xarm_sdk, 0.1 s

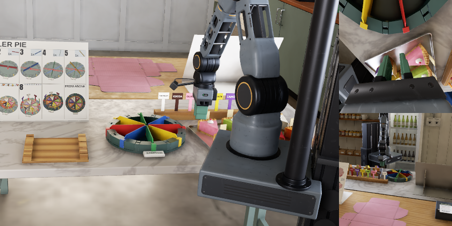R 268 -254 104, 1 1 -100, 35 -94 0, 22. Base. Camera -1 1353 721, 21 -91 -36, -96 -26 8
arm.set_servo_cartesian([267.5, -253.6, 104.2, -179.8, -0.5, 20.5])
arm.set_gripper_position(200)
base.move(0.0, 0.0, 0.0)

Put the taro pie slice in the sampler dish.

arm.set_servo_cartesian([212.2, -261.4, 104.3, -179.8, 0.1, 30.1])
